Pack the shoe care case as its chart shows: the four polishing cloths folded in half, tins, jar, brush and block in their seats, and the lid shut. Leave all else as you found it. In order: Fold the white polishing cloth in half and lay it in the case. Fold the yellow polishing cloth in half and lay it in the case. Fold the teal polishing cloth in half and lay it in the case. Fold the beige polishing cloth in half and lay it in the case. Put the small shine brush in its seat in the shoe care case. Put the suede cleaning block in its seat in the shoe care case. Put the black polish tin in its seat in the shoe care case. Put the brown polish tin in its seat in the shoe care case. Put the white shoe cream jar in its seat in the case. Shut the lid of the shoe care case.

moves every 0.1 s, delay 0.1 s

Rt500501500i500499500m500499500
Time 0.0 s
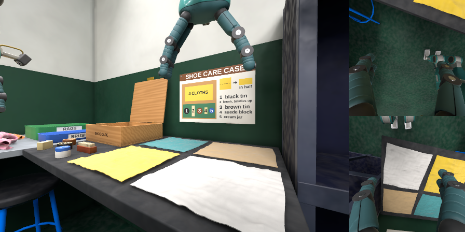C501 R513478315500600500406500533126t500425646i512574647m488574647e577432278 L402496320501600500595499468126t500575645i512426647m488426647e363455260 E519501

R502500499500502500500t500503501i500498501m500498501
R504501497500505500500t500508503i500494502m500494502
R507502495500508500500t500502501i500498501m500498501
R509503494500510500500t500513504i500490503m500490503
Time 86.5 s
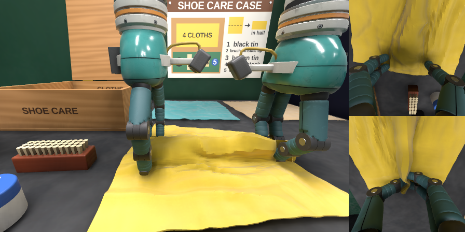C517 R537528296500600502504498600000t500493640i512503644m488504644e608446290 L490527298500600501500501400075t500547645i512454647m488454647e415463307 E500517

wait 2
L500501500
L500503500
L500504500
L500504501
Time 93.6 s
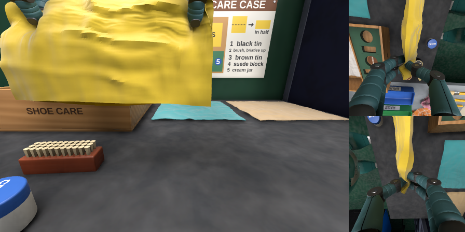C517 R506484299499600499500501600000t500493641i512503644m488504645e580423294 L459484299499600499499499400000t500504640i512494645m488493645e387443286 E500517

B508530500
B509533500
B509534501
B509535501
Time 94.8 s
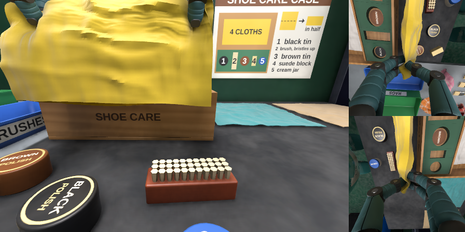C517 R506484299500600499500501600000t500493641i512503644m488504645e580423294 L459484299500600499499499400000t500504640i512494645m488493645e387443286 E500517

B501504500
hold
hold
hold
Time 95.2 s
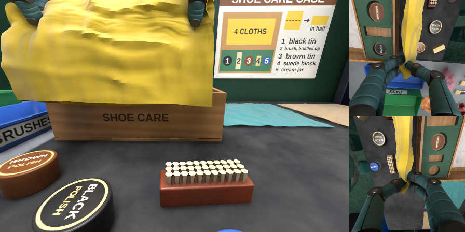C517 R506484299500600499500501600000t500493641i512503644m488504645e580423294 L459484299499600499499499400000t500504640i512494645m488493645e387443286 E500517

hold
hold
hold
hold
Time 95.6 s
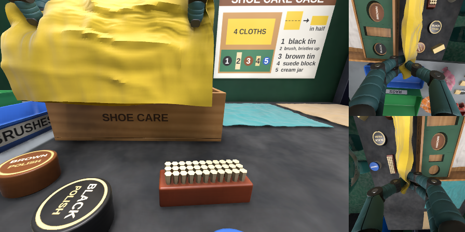C517 R506484299500600499500501600000t500493641i512503644m488504645e580423294 L459484299499600499499499400000t500504640i512494645m488493645e387443286 E500517

hold
hold
hold
R500501504 L500501504
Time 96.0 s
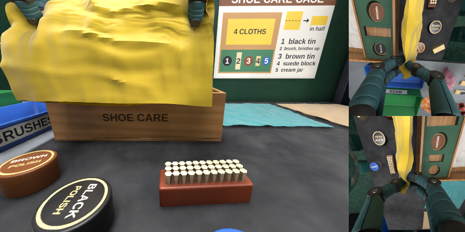C517 R506484299500600499500501600000t500493641i512503644m488504645e580423294 L459484299499600499499499400000t500504640i512494645m488493645e387443286 E500517

R500502508 L500502508
R501504513501500500500 L501504513501500500500
R501505516 L501504517502500500500
R501505518502500500500 L501505519
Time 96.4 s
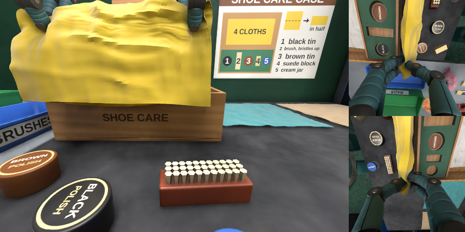C517 R506485302500600500500500600000t500493641i512503644m488504645e580424295 L459485303499600500499500400000t500504640i512494645m488493645e387444287 E500517

R501505520 L500506520501500500500
R501506520502501500500 L500506520502500500500
R501506520 L501505520502501500500
R501506520501500500500 L501505520502501500500
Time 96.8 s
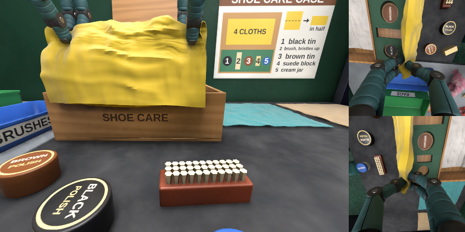C517 R506488311500600502501498600000t500493641i512503644m488504645e580427297 L459488311499600502499502400000t500504640i512494645m488493645e389447289 E500517

R501506520502500500500 L500506520502500500500
R500507520e496502502 L500507520502500500500
R500507520502500500500 L500506519502500500500e503501503
R500506519503500500500 L499506519503500500500
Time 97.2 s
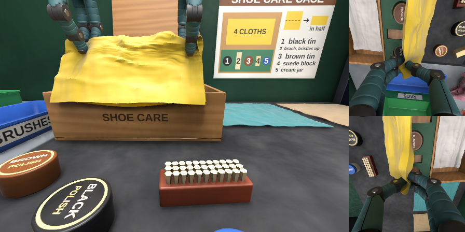C517 R506490320500600504501496600000t500493641i512503644m488504645e578429298 L460490320500600504499504400000t500504640i512494645m488493645e391449292 E500517

R501506519503500500500 L500506520503500500500
R501506520503500500500 L500507520503500500500
R500506520503500500500 L499506520503500500500
R500507520503500500500 L499506519503500500500
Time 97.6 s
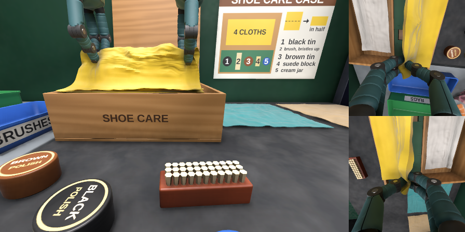C517 R507493329500600508501492600000t500493641i512503644m488504645e577431300 L460494329500600508498508400000t500504640i512494645m488493645e393450293 E500517

R500507520504500500500 L500507519504500500500
R501507519504500500500 L500507519504500500500
R501507519503500500500 L499507519503500500500
R500508519503500500500 L499508518503500500500
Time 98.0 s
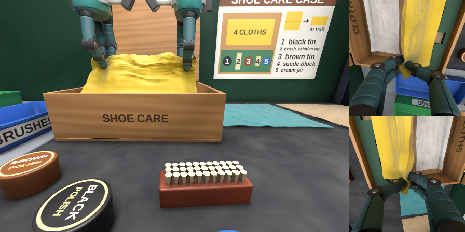C517 R507496338500599513501487599000t500493641i512503644m488504645e575434302 L460496338500599513499513401000t500504640i512494645m488493645e395453295 E500517

R500509519504500500500 L500509518504500500500
R500509518504500500500 L500509518504500500500
R501510518503500500500 L500510518503500500500
R501511518503500500500 L500511517503500500500
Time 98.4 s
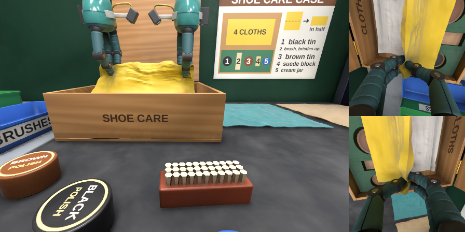C517 R507500346500598518501482598000t500493641i512503644m488504645e573437303 L460500346500598518498518402000t500504640i512494645m488493645e396455297 E500517

R500512518504500500500e494505503 L499512517504500500500
R500512517504500500500e493504503 L499512517504500500500
R500511516504500500500 L499513516504500500500
R501512516504500500500 L500513515504500500500
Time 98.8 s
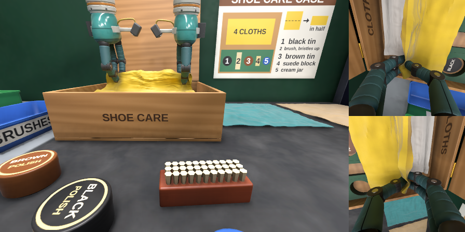C517 R507505354500597523501477597000t500493641i512503644m488504645e571440305 L460505354500597522499522403000t500504640i512494645m488493645e398458298 E500517

R501514516503500500500 L500514515504500500500
R500514516503500500500 L499514515503500500500e503503502
R500515514504500500500 L499515514503500500500
R501515514504500500500 L500515514504500500500
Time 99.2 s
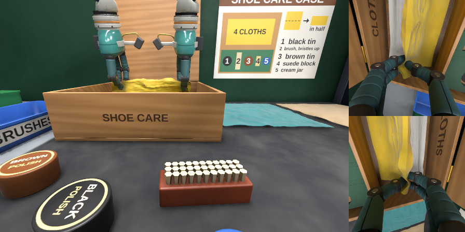C517 R507511361500596527501473596000t500493641i512503644m488504645e569444306 L460512361500596527499527404000t500504640i512494645m488493645e400460300 E500517

R501516513503500500500 L500517513503500500500
R500515513503500500500 L499515512503500500500
R500514511503500500500 L499513511503500500500
R501512508 L499511508
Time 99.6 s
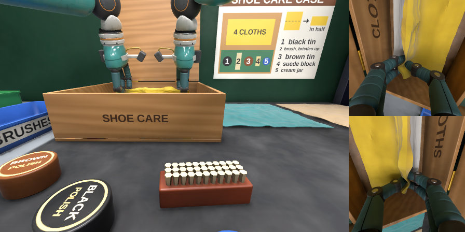C517 R507518367501595532501468595000t500493641i512503644m488504645e567448308 L460519367500595532499532405000t500504640i512494645m488493645e401464301 E500517

R501508506501500500500 L500508506501500500500
R501504503 L500504503
L499501501
L499500500
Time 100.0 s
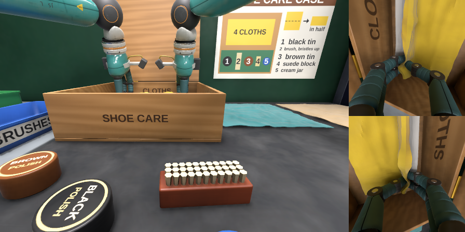C517 R507521370501594534501466594000t500492641i512503644m488504645e566451308 L461522370500594534499534406000t500504640i512494645m488493645e402466301 E500517

hold
Rt500520489i500482490m500481489 Lt500482490i500520490m500518491
R500500500501500500500t500515492i500486493m500484492 L499500500501500499500t500484491i500518491m500516492
Rt500513494i500488494m500486493 Lt500486492i500517491m500515492
R501499500501500500500t500509496i500492496m500491495 L499499500501500500500t500491496i500512494m500511495
R501498500502500500500t500499501i500504500m500502499 L500498500502500500500t500503502i500500499m500500499
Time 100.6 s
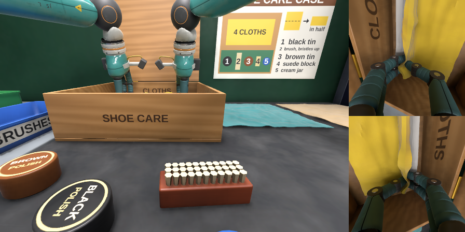C517 R507521370501594535501465594000t500492642i512503645m488504645e566451308 L460522370501594535499535406000t500504641i512494645m488493645e402466301 E500517

R501497501502500500500t500492503i500512501m500511501 L500497501502500500500t500512505i500492501m500492502
R501497501502500500500t500492504i500512502m500511502 L499496501502500500500t500513505i500491501m500492502
R500496503502500500500t500490503i500512502m500512502 L500494503502500500500t500513503i500490501m500490501
R499494505502500500500t500494501i500507501m500507501 L501493505503500500500t500506501i500495501m500495501
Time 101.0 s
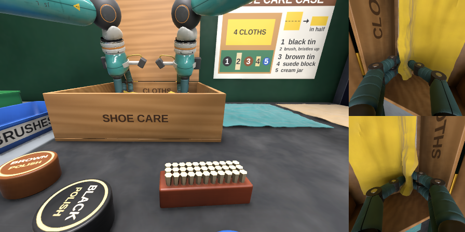C517 R507520371501593537501463593007t500487644i512511646m488511646e567450308 L460521370501593537499537407008t500513645i512488646m488488646e401466301 E500517

R499491506503500500500t500497500i500503500m500503500 L501492505503500500500i500497500m500497500
R500490505t500499500i500501500m500501500 L500491504
R500489502501500500500 L500489502501500500500m500499500
R500488500e500492498 L501488500
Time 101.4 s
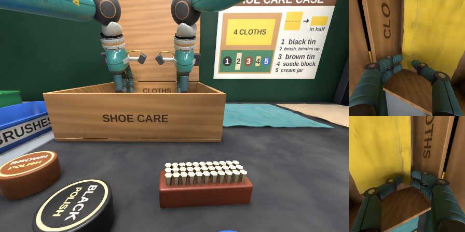C517 R507517373501591540501460591019t500481645i512518647m488517647e567449308 L460518372501591540499540409019t500519646i512483647m488483647e401465301 E500517

R500488499e499490498 L500488499
R500489498499500500500 L500489498499500499500
R499489497498500500500 L501489498498500499500
R500491497498500500500 L500491498498500500500
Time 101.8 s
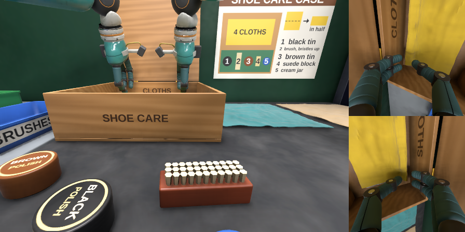C517 R507512373501592540501460591019t500481646i512518647m488518647e567445307 L460512372501591541499541409019t500519646i512482646m488482647e401462300 E500517

R500493498498500500500 L500492498498500500500
R500495498 L500495498
L500498498
L500499499
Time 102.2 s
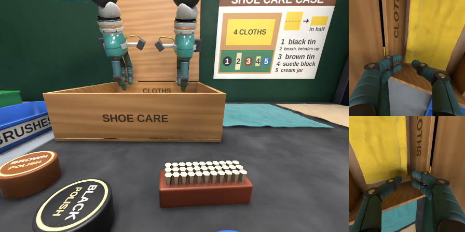C517 R507508371501593538501462593019t500481646i512518647m488518647e567444307 L460509371501592538499538408019t500519646i512482646m488482647e402461301 E500517

hold
hold
R501492494497500500500t500498500i500502500m500502500 L500492495497500500500t500502500i500498500m500498500
R501483489495500500500t500496500i500504500m500504500 L501483490494500501500t500504500i500496500m500496500
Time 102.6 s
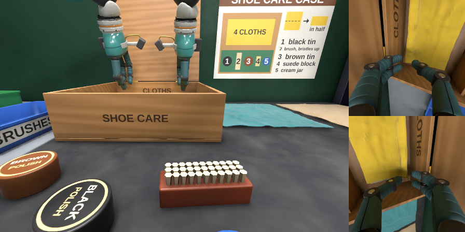C517 R507508371501593537501463593019t500481646i512518647m488518647e567444307 L460509370501593537499537407020t500519646i512482646m488482647e401460300 E500517

R503476485493500500500t500496500i500504500m500504500 L503475487492500501500i500496500m500496500
R505475482490500500500t500497500i500503500m500503500 L504474485491500500500t500503500i500497500m500497500
R507481486491500500500t500495500i500505500m500505500 L505481488492501500500t500505500i500495500m500495500
R508490491493500500500t500497500i500504500m500504500 L507490492493501500500t500503500i500497500m500497500
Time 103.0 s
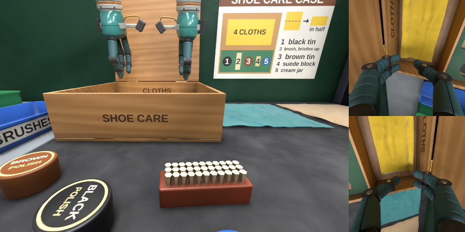C517 R509498364500597526501474597028t500477646i512522647m488522647e569440305 L462498364500596526498526404028t500523646i512478647m488478647e404455301 E500517

R510495494494501500500t500494500i500507500m500507500 L510495495494500500500t500506500i500493500m500493500
R512496494495501500500t500497500i500503500m500503500 L512496496495500500500t500503500i500497500m500497500
R514497494496500500500t500493500i500507500m500507500 L513496496495501500500t500507500i500493500m500493500
R516497495496501500500t500497500i500503500m500503500e510495496 L515497497496501500500t500503500i500497500m500497500
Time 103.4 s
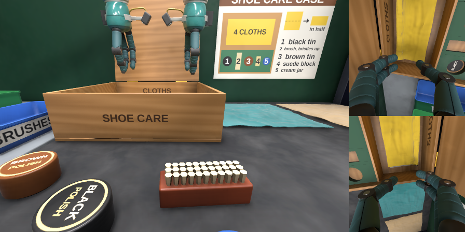C517 R514495361500598518502482598039t500471646i512528647m488527647e571439304 L466496362500598518498518402039t500529646i512473647m488473647e409453303 E500517

R518497496496501500500t500492500i500508500m500508500e511496496 L517497497496501500500t500508500i500492500m500492500
R519497497496500500500t500497500i500503500m500503500 L519498497496501500500t500503500i500497500m500497500
R521498497495501500500t500492500i500508500m500508500 L521498498496500500500t500508500i500492500m500492500
R523499497495501500500t500497500i500503500m500503500 L523499499495500500500t500503500i500497500m500497500
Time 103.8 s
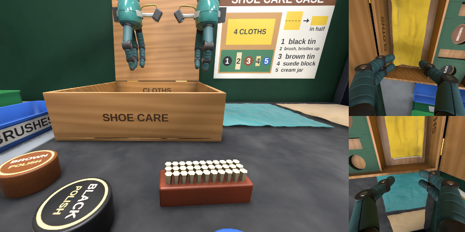C517 R522494359500599512503488599051t500465646i512534647m488534647e577438303 L474494360500599511496511401051t500535646i512467647m488467647e416453306 E500517

R525499498496501500500t500492500i500508500m500508500 L525499499495501500500t500508500i500492500m500492500
R527499499496501500500t500497500i500503500m500503500 L526499499496501500500t500503500i500497500m500497500
R526499499496500500500t500492500i500508500m500508500 L527499499496500500500t500508500i500492500m500492500
R525499499496500500500t500497500i500504500m500504500 L525499500497500500500t500503500i500496500m500496500
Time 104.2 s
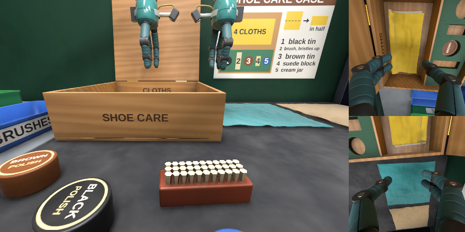C517 R533494357500600505504495600064t500459646i512540647m488540647e583439301 L485494359500600504495504400064t500541646i512460647m488460647e427452308 E500517

R521500500497501500500t500494500i500506500m500506500e511500495 L521500500498501500500t500506500i500493500m500493500
R515500500498501500500e506498497 L516500500498501500500
R508500500 L508500500
hold
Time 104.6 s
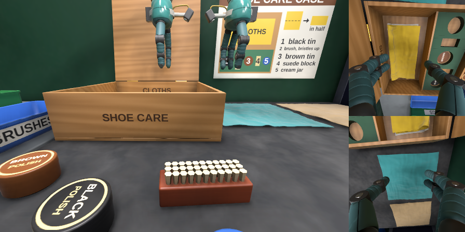C517 R541493357500600501505499600076t500453646i512546647m488546647e588439299 L494493359500600500494500400076t500547646i512454647m488454647e438451309 E500517

hold
hold
hold
B500497500
B500491500
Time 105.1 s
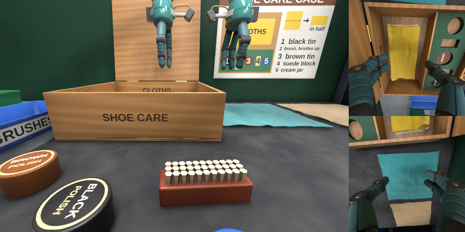C517 R541493357500600501505499600077t500452646i512546647m488546647e589439299 L494493359500600500495500400078t500548646i512453647m488453647e439451309 E500517

B500485500
B500480500
B500475500
B499472500
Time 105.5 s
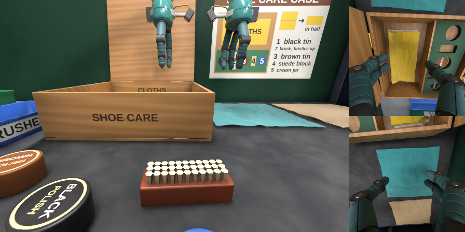C517 R541493357500600501505499600077t500452646i512546647m488546647e589439299 L493494359500600500495501400078t500548646i512453647m488453647e439451309 E500517

B499469500
L501500500 B500466500
B500465500
B500465500
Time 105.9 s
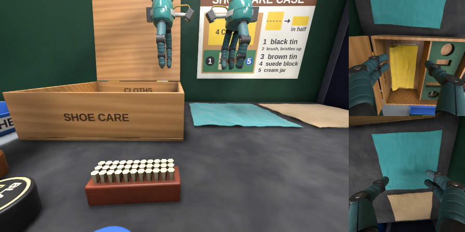C517 R541493357500600501505499600077t500452646i512546647m488546647e589439299 L494493359500600501495501400078t500548646i512453647m488453647e439451310 E500517

B500467500
B500469500
B499472500
B499476500
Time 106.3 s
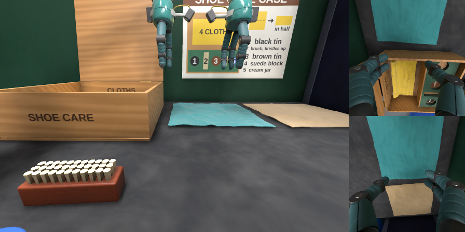C517 R541493357500600501505499600077t500452646i512546647m488546647e588439299 L494494359500600501495501400078t500548646i512453647m488453647e439451309 E500517

B500481500
B500486500
B500492500
hold
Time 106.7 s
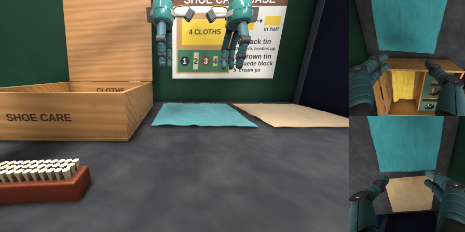C517 R541493357500600501505499600077t500452646i512546647m488546647e588439299 L494494359500600501495501400078t500548646i512453647m488453647e439451309 E500517

hold
hold
hold
hold
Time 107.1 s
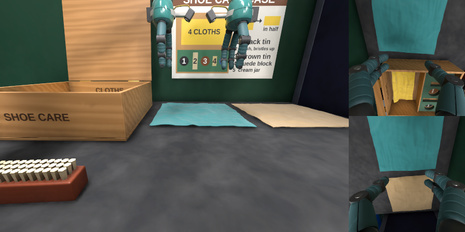C517 R541493357500600501505499600077t500452646i512546647m488546647e589439299 L494494359500600501495501400078t500548646i512453647m488453647e439451309 E500517

R500505500 L500505500
R500511500 L500511500
R500519500 L500518500
R500524500 L500523500
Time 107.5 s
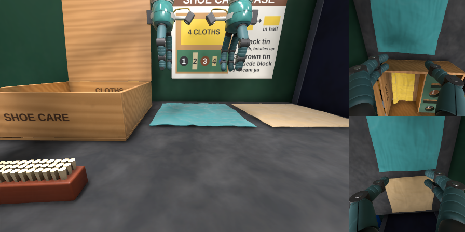C517 R541496357500600501505499600077t500452646i512546647m488546647e589440299 L494496359500600500495500400078t500548646i512453647m488453647e438453310 E500517

R500526500 L499526500
R500526500 L499526500
R500526500 L499526500
R499526500e499508503 L500526500
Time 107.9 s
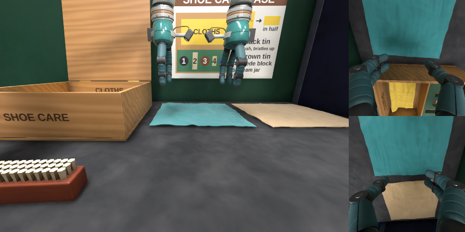C517 R541507357500600501505499600077t500452646i512546647m488546647e590445300 L493507359500600500495500400078t500548646i512453647m488453647e436458310 E500517

R499526500 L500526500500499500500
R499524500 L500526500
R500520499 L500520500
R500514500 L500513500
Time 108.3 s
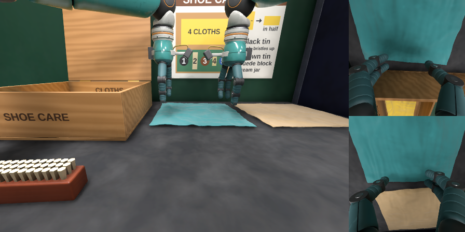C517 R541518357500600501505499600077t500452646i512546647m488546647e590449302 L493518359500600500496500400078t500548646i512453647m488453647e435464311 E500517

R500506500 L500506500
hold
hold
hold
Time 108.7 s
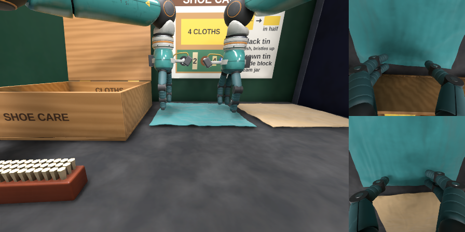C517 R541522357500600501505499600077t500452646i512546647m488546647e590451302 L493522359500600500495500400078t500548646i512453647m488453647e435466311 E500517

R502502500 L501503500
R503505501 L503505499
R503506501 L504506499500500501500
R503506501500499500500 L504506499
R504506501 L503507499
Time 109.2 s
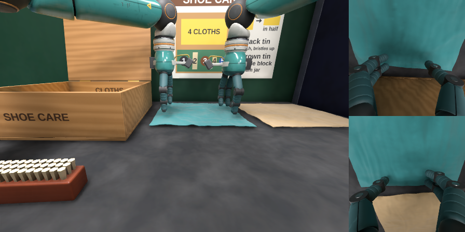C517 R542524357500600501505499600077t500452646i512546647m488546647e591452302 L494524359500600500495500400078t500548646i512453647m488453647e436467311 E500517

R503505501 L502506499
R502503500 L502503499
L501501500
hold
